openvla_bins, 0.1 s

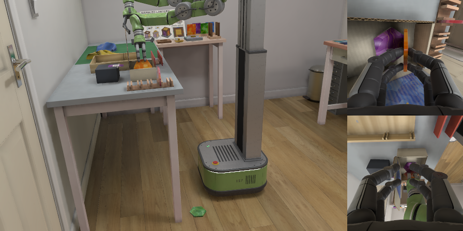R -270 -547 1957, 11 99 -3, 99 -11 12, 18, tips 18 -17 147, 18 17 147, -18 17 147, -18 -17 147. L -190 -330 1805, 12 98 -13, 10 -14 -98, 2, tips 18 9 146, 18 -8 146, -18 -8 146, -18 10 146. Base. Camera 1357, -6 -92 -38

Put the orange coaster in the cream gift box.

129 129 128 128 128 128 44 128 126 128 128 130 128 128 131 128 128 126 128 128 128 130 128 128 128 0 128 133 132 128 121 134 128 120 134 128 135 133 128 128 128
